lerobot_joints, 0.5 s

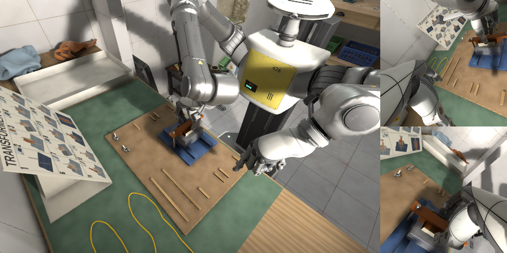R joints 128 29 -116 86 -61 97 -30, 534 -41 113, -2 -1 -100, 4 -100 1, 39, tips 14 22 134, 26 80 135, 7 75 135, -11 45 67. L joints 137 89 -123 134 98 -42 33, 534 241 178, 0 0 -100, -82 57 0, 70, tips 9 8 133, 16 -108 136, 7 -47 80, -11 -44 72. Torso joints 562. Base. Camera 844 303 602, -46 -49 -74, -75 66 3
{"right_j1.pos": 127.9, "right_j2.pos": 28.9, "right_j3.pos": -115.7, "right_j4.pos": 86.3, "right_j5.pos": -61.1, "right_j6.pos": 96.5, "right_j7.pos": -30.2, "right_grip.pos": 37, "right_thumb_x.pos": 14.0, "right_thumb_y.pos": 22.4, "right_thumb_z.pos": 133.8, "right_index_x.pos": 25.5, "right_index_y.pos": 79.8, "right_index_z.pos": 135.0, "right_middle_x.pos": 6.9, "right_middle_y.pos": 74.7, "right_middle_z.pos": 134.8, "right_ring_x.pos": -10.7, "right_ring_y.pos": 44.7, "right_ring_z.pos": 67.2, "left_j1.pos": 137.1, "left_j2.pos": 89.3, "left_j3.pos": -122.6, "left_j4.pos": 134.0, "left_j5.pos": 97.9, "left_j6.pos": -42.2, "left_j7.pos": 32.5, "left_grip.pos": 67, "left_thumb_x.pos": 9.0, "left_thumb_y.pos": 8.4, "left_thumb_z.pos": 133.3, "left_index_x.pos": 16.4, "left_index_y.pos": -108.2, "left_index_z.pos": 135.5, "left_middle_x.pos": 6.9, "left_middle_y.pos": -47.2, "left_middle_z.pos": 79.7, "left_ring_x.pos": -10.7, "left_ring_y.pos": -43.5, "left_ring_z.pos": 71.5, "t1.pos": 561.7, "forward.pos": 0.0, "left.pos": 0.0, "turn_left.pos": 0.0}

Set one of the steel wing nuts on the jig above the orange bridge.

{"right_j1.pos": 129.5, "right_j2.pos": 29.9, "right_j3.pos": -114.9, "right_j4.pos": 85.4, "right_j5.pos": -60.4, "right_j6.pos": 98.7, "right_j7.pos": -31.7, "right_grip.pos": 34, "right_thumb_x.pos": 14.1, "right_thumb_y.pos": 24.9, "right_thumb_z.pos": 134.3, "right_index_x.pos": 25.6, "right_index_y.pos": 76.2, "right_index_z.pos": 135.1, "right_middle_x.pos": 7.0, "right_middle_y.pos": 76.3, "right_middle_z.pos": 135.5, "right_ring_x.pos": -10.7, "right_ring_y.pos": 43.7, "right_ring_z.pos": 70.6, "left_j1.pos": 137.1, "left_j2.pos": 89.3, "left_j3.pos": -122.6, "left_j4.pos": 133.9, "left_j5.pos": 97.9, "left_j6.pos": -42.2, "left_j7.pos": 32.5, "left_grip.pos": 67, "left_thumb_x.pos": 9.2, "left_thumb_y.pos": 9.2, "left_thumb_z.pos": 133.8, "left_index_x.pos": 16.4, "left_index_y.pos": -110.3, "left_index_z.pos": 135.3, "left_middle_x.pos": 6.9, "left_middle_y.pos": -47.2, "left_middle_z.pos": 79.7, "left_ring_x.pos": -10.7, "left_ring_y.pos": -43.5, "left_ring_z.pos": 71.6, "t1.pos": 561.7, "forward.pos": 0.0, "left.pos": 0.2, "turn_left.pos": 0.0}
